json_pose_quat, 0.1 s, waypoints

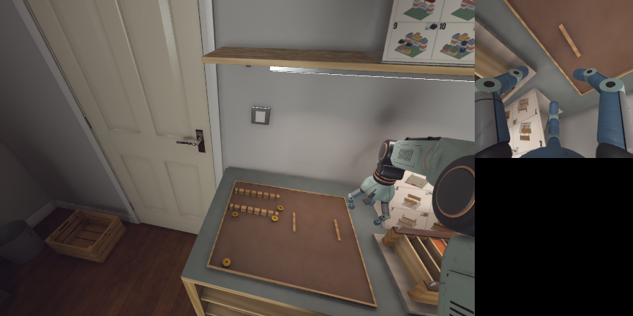R 590 -131 1004, 1 -4 -100, 93 38 0, 79, tips 0 -53 147, 38 22 147, -39 23 147. Base. Camera 55 229 1574, 78 18 -60, 22 -98 0
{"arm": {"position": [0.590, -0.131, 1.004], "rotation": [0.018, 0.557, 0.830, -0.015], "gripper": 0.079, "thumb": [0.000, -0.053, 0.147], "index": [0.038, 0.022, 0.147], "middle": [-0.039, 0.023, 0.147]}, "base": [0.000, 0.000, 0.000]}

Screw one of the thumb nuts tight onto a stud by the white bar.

{"arm": {"position": [0.600, -0.061, 0.990], "rotation": [0.012, 0.510, 0.860, -0.007], "gripper": 0.053, "thumb": [0.000, -0.041, 0.147], "index": [0.024, 0.014, 0.147], "middle": [-0.026, 0.015, 0.147]}}
